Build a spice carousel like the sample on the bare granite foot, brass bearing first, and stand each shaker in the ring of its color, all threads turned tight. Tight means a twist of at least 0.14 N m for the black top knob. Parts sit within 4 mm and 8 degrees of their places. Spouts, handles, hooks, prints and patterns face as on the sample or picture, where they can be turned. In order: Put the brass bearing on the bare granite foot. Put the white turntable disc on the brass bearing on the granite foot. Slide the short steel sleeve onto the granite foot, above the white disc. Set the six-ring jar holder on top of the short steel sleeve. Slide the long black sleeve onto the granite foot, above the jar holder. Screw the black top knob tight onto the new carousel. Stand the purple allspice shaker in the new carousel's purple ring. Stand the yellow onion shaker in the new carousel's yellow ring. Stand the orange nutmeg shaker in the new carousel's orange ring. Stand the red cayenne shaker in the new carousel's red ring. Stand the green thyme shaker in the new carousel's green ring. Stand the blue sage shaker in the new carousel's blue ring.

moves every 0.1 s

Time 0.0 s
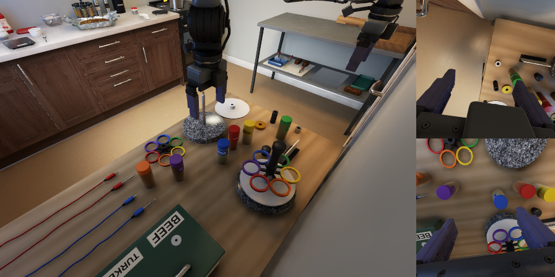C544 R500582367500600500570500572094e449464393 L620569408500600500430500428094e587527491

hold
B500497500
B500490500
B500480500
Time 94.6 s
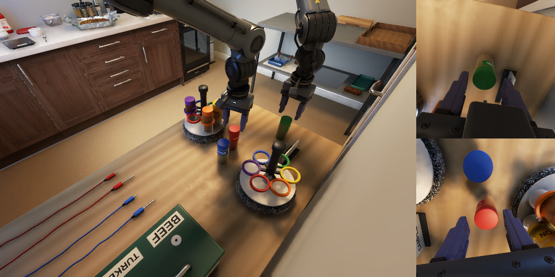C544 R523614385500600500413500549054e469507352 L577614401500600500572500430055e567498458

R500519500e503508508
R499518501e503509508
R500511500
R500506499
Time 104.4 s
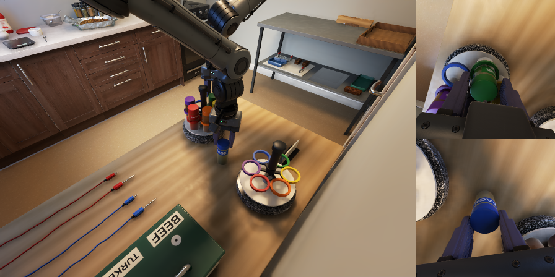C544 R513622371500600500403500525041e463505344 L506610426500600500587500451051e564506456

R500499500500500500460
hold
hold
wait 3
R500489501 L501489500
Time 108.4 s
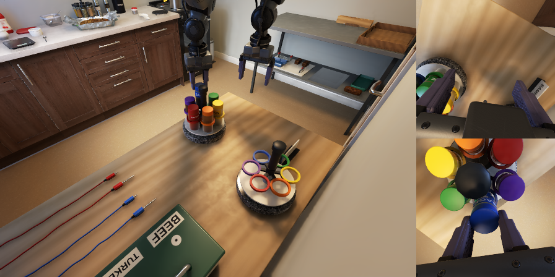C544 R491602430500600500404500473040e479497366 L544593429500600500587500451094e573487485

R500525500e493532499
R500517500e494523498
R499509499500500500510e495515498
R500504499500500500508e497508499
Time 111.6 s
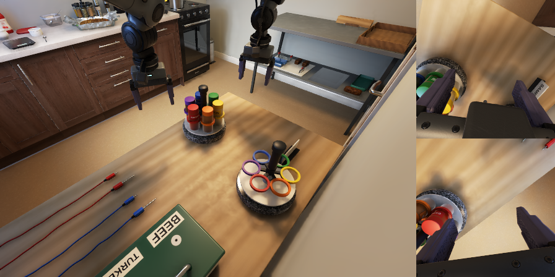C544 R456594389500600500404500473094e440490326 L544593429500600500587500451094e573487485

R501500500
hold
hold
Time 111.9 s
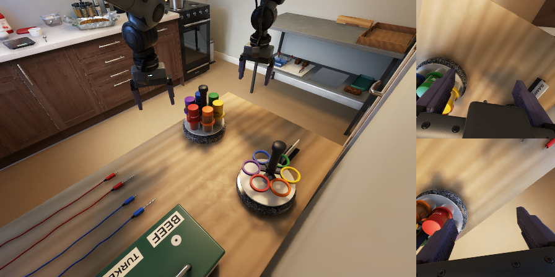C544 R456594389500600500404500473094e440490326 L544593429500600500587500451094e574487485

hold
hold
hold
hold
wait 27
done
